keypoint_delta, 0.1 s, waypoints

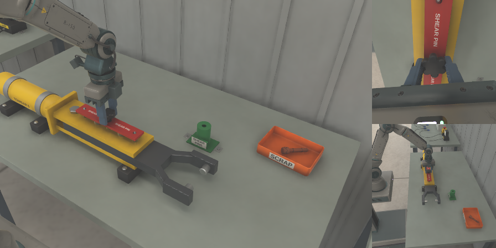R -200 619 795, 0 100 0, 41 0 91, 39. Base. Camera 764, 2 63 78, 100 -3 0

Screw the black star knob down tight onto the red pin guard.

R500500498498499512498500490 B500500500
